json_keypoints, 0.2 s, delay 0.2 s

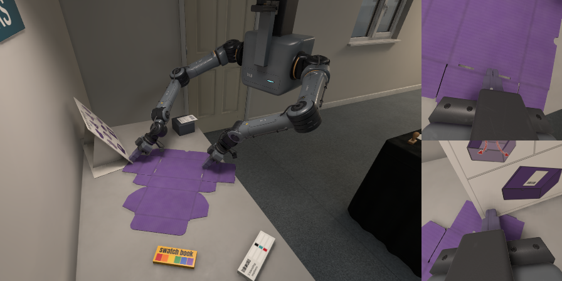R 721 -301 28, 70 -25 -66, -34 -94 0, 0. L 475 -2 23, 41 -41 -82, -72 -70 -1, 0. Base. Camera 1079 654 760, -58 -60 -55, -72 69 2
{"right": {"points": [636.5, -271.0, 107.8, 724.3, -291.8, 28.2, 717.6, -310.6, 28.2]}, "left": {"points": [426.3, 46.6, 120.7, 468.0, -9.2, 22.5, 482.3, 4.8, 22.7]}, "base": [0.0, 0.0, 0.000]}

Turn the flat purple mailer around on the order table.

{"right": {"points": [640.2, -273.1, 105.8, 727.7, -294.1, 25.7, 720.9, -313.0, 25.8]}, "left": {"points": [449.8, 72.9, 163.2, 493.0, 16.5, 65.7, 510.1, 34.8, 65.9]}, "base": [-0.1, -0.1, -0.001]}
